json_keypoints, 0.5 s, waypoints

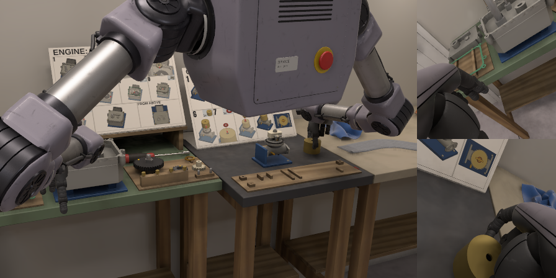R 439 -603 25, 0 -1 -100, 76 -65 1, 36, tips 15 12 114, 24 81 115, 5 44 66, -11 40 58, -27 38 53. L 292 342 118, 0 0 -100, -100 0 0, 96, tips 15 12 123, 26 -105 124, 5 -106 125, -16 -106 122, -40 -102 103. Base. Camera -708 611 597, 79 -53 -32, -55 -83 2
{"right": {"points": [439.0, -602.3, 145.4, 418.2, -585.1, 25.2, 460.3, -621.2, 25.5], "thumb": [14.7, 11.7, 114.2], "index": [23.8, 80.7, 115.2], "middle": [5.0, 43.8, 65.9], "ring": [-11.5, 40.3, 58.0], "little": [-27.2, 37.9, 53.4]}, "left": {"points": [291.6, 342.4, 237.5, 233.6, 342.4, 117.5, 349.6, 342.4, 117.5], "thumb": [15.0, 12.0, 123.1], "index": [25.9, -105.4, 124.4], "middle": [5.0, -106.2, 125.3], "ring": [-16.1, -106.3, 121.7], "little": [-39.7, -102.0, 103.2]}, "base": [0.0, 0.0, 0.000]}

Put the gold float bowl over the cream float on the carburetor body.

{"right": {"points": [439.0, -602.4, 175.3, 423.8, -590.1, 55.1, 454.7, -616.4, 55.4], "thumb": [15.7, 17.6, 112.9], "index": [22.8, 75.0, 114.1], "middle": [5.0, 44.8, 62.9], "ring": [-11.6, 43.3, 55.4], "little": [-27.5, 39.8, 50.7]}, "left": {"points": [291.7, 342.3, 237.5, 233.7, 342.3, 117.5, 349.7, 342.3, 117.5]}, "base": [0.0, 0.1, 0.000]}
